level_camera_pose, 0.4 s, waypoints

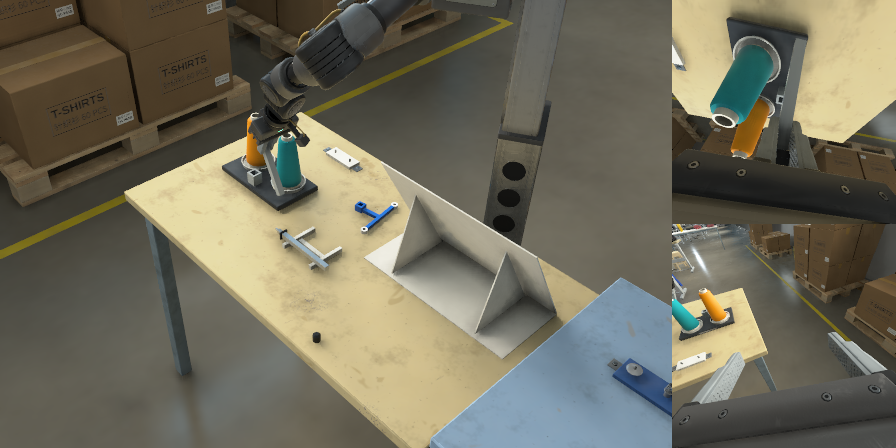R 49 960 2150, -84 42 -34, -42 -10 90, 110. L -170 1041 1548, -28 89 37, -77 2 -63, 15. Camera 1211, 0 64 77, 100 -1 0
R512740787416542466458490590110 L458760637472589537423502437015

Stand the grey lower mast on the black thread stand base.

L450753648449565557425500434000
